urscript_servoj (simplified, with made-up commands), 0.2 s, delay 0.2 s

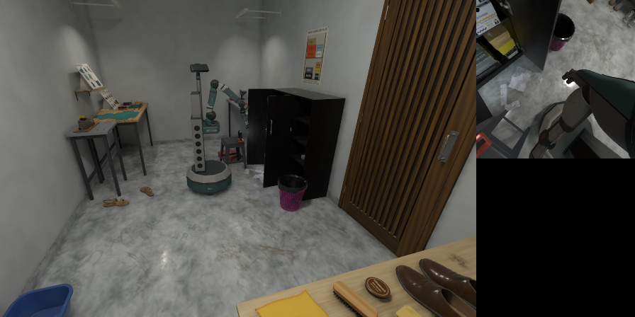R joints 7 3 129 40 71, 446 -8 802, -1 57 -82, 25 -79 -56, 96, tips 15 -36 107, 21 130 107, 4 130 108. Torso joints 423. Base. Camera 35 -2464 1460, 12 91 -41, 99 -13 0
servoj([0.1174, 0.0599, 2.2429, 0.6896, 1.2434])
rq_move(0)
set_thumb([0.015, -0.036, 0.107])
set_index([0.021, 0.130, 0.107])
set_middle([0.004, 0.130, 0.108])
set_torso([0.423])
set_base([0.000, 0.000, 0.0000])

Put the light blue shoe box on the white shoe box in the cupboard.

servoj([0.1043, 0.1028, 2.1563, 0.8694, 0.7291])
set_index([0.021, 0.129, 0.108])
set_middle([0.004, 0.130, 0.109])
set_base([0.000, 0.000, 0.0001])
